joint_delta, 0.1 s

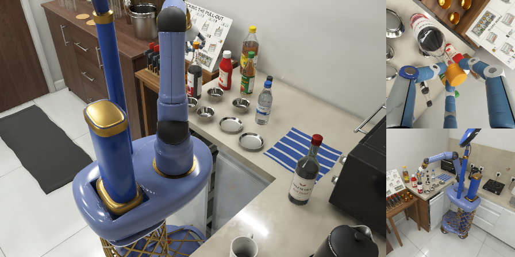R joints -54 15 0 94 -22 46 49, 442 402 766, 47 19 -86, 83 24 51, 28, tips 0 -16 144, 22 11 147, -22 12 146. Torso joints 579. Base. Camera -400 -749 1480, 45 62 -65, 81 -58 1

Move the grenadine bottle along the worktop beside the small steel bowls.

R501501500500501499499505t500494500i502501500m497502499 B500500500
